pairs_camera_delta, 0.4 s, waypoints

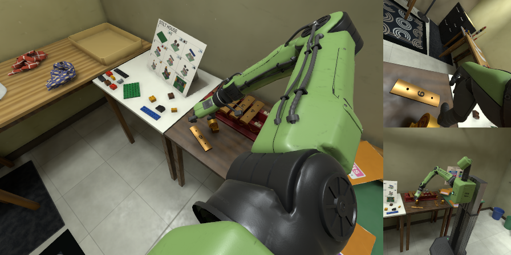R 45 -30 772, -5 38 92, -97 18 -13, 28, tips 16 17 107, 16 77 107, 6 43 75, -10 40 66. Base. Head -46 53. Camera 700, 0 -61 -80

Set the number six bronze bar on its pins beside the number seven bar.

position x=-7 y=+24 z=-17 rotation rx=+1.2 ry=-10.4 rz=-12.8 grip=-1 thumb thumb_x=+0 thumb_y=-1 thumb_z=+0 index index_x=+0 index_y=+0 index_z=+0 middle middle_x=+0 middle_y=+0 middle_z=+0 ring ring_x=+0 ring_y=+0 ring_z=+0 | base forward=+0 left=+0 turn_left=+0.0
